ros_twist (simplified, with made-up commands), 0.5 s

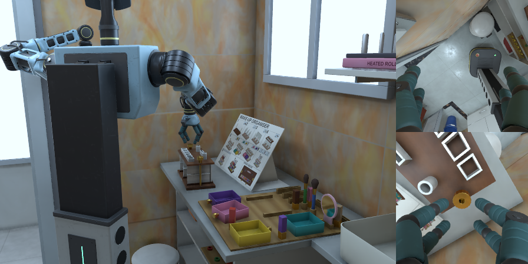R 592 -65 163, 9 0 -100, 2 100 0, 35, tips 19 -26 131, 19 26 131, -19 25 131, -19 -26 131. L 353 337 450, 0 0 -100, 0 -100 0, 112, tips 19 66 131, 19 -66 131, -19 -66 131, -19 66 131. Base. Camera -952 -696 568, 91 35 -21, 36 -93 -1

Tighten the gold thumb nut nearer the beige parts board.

right_twist: {linear: {x: -0.061, y: -0.043, z: 0.045}, angular: {x: -0.02, y: 0.00, z: 1.59}}
right_gripper: {position: 0.036}
right_thumb: {thumb_x: 0.000, thumb_y: 0.000, thumb_z: 0.000}
right_index: {index_x: 0.000, index_y: 0.000, index_z: 0.000}
right_middle: {middle_x: 0.000, middle_y: 0.000, middle_z: 0.000}
right_ring: {ring_x: 0.000, ring_y: 0.000, ring_z: 0.000}
left_twist: {linear: {x: 0.000, y: 0.000, z: 0.000}, angular: {x: 0.00, y: 0.00, z: 0.00}}
left_gripper: {position: 0.112}
left_thumb: {thumb_x: 0.000, thumb_y: 0.000, thumb_z: 0.000}
left_index: {index_x: 0.000, index_y: 0.000, index_z: 0.000}
left_middle: {middle_x: 0.000, middle_y: 0.000, middle_z: 0.000}
left_ring: {ring_x: 0.000, ring_y: 0.000, ring_z: 0.000}
cmd_vel: {linear: {x: 0.000, y: 0.000}, angular: {z: 0.000}}
